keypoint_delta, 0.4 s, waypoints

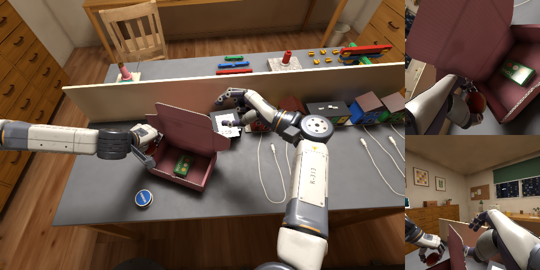R 37 403 342, -84 52 14, -20 -56 81, 42, tips 15 18 124, 24 75 126, 6 75 125, -10 40 66, -22 39 60. L -229 591 347, -24 96 11, -52 -3 -85, 47, tips 15 -14 124, 24 -76 125, 6 -75 125, -10 -42 56, -22 -41 51. Base. Camera 696, -5 83 55, 100 5 0

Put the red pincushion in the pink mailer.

R500500500499497504501502496t500500500i500501500m500500500r500500499l500500500 L556511484512503507481498489t501477496i499512498m500512497r499498499l500500500
